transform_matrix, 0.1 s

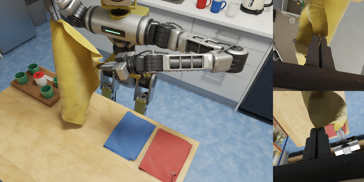R 337 -80 1359, 4 17 -98, -97 23 0, 2. L 309 66 1172, 0 -93 -38, 100 0 0, 2. Base. Camera 832 422 1691, -64 -27 -72, -40 92 1
right matrix: -0.225 -0.974 0.039 0.337 -0.959 0.228 0.169 -0.080 -0.173 0.001 -0.985 1.359; gripper: 0.002
left matrix: 0.003 1.000 -0.001 0.309 0.378 -0.002 -0.926 0.066 -0.926 0.003 -0.378 1.172; gripper: 0.002
base: 0.000 0.000 0.000

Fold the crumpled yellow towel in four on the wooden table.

right matrix: -0.191 -0.981 0.033 0.327 -0.963 0.194 0.189 -0.097 -0.192 0.004 -0.981 1.349; gripper: 0.000
left matrix: 0.007 1.000 -0.018 0.306 0.504 -0.019 -0.863 0.087 -0.864 -0.003 -0.504 1.202; gripper: 0.000
